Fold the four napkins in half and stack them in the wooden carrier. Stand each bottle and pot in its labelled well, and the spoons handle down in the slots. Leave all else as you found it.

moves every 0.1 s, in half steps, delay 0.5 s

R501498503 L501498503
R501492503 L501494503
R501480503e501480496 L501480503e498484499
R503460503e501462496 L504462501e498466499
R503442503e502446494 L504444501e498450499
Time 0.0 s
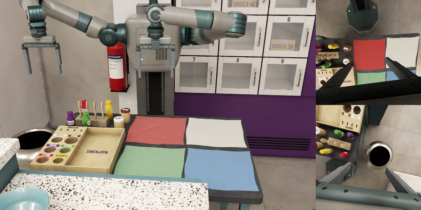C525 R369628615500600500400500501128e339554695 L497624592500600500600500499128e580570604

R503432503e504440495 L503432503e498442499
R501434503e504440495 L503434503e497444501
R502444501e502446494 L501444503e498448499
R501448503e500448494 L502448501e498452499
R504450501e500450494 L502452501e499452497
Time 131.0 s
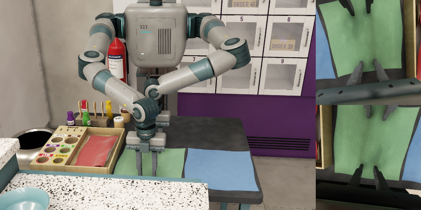C525 R489684492500600500599500488038e436599557 L494685536500600499401500512038e572587554

R506504502500500500493 L506504502500500500494
R507504503 L508504501
R508504501501500498495 L510504502500500500494
R510504502 L511504500
R510504502500500500494 L511504500500500500495
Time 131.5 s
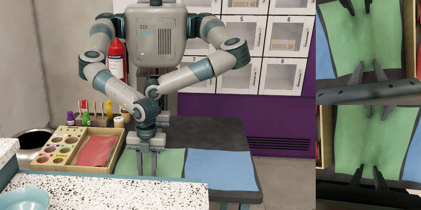C525 R489684492500600500599500488034e436599557 L494685536500600500401500512034e572587554

R512504502 L513504501
R514504503498500499495 L513504501500500500495
R514504503 L513506501
R512504502499500497494 L513506501499500497494
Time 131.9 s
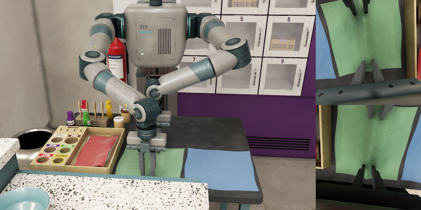C525 R490684492500600500599500488023e437599557 L495685536500600500401500512023e572587554

R514504501501498498494 L514504501499500497494
R516504502501498498495 L514504501
L514504501500500500495
R512506502
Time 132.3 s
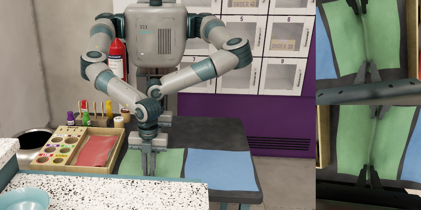C525 R491684492500600500599500488013e438599557 L496685536500600500401500512012e574587555

L508506501
R507504503
hold
hold
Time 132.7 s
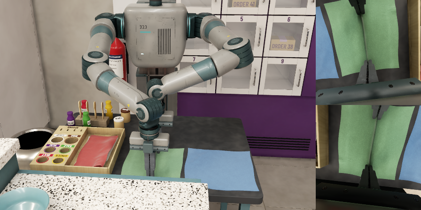C525 R492684492500600500599500488002e440600557 L498685536500600499401500512002e575587555

R507498503 L506498502
R507490505 L506490502
R507476505500502500500 L505476504
R502458507 L500458504
R499440508 L498440506500502500500
R497426507 L497428507
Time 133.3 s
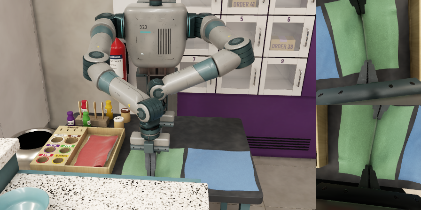C525 R493684492500600500599500488002e440600557 L498685536500600500401500512002e576587555

R497414507 L497416507
R498406510e491446495 L498406506
R498398510 L497400507502500501500
R496396509 L497396507
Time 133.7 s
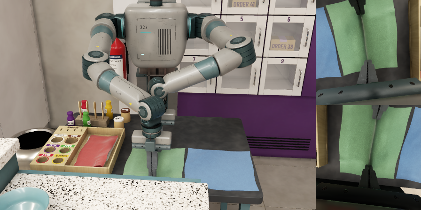C525 R494682492500600500599500488002e440598557 L499682535500600499401500512002e577585555

R494396510502502501500 L495396509e500438506
R487400512501502503500 L487398510502502501500
R472408517500500504500 L471408514501500503500
R455420523502500507500 L453420521502500507500
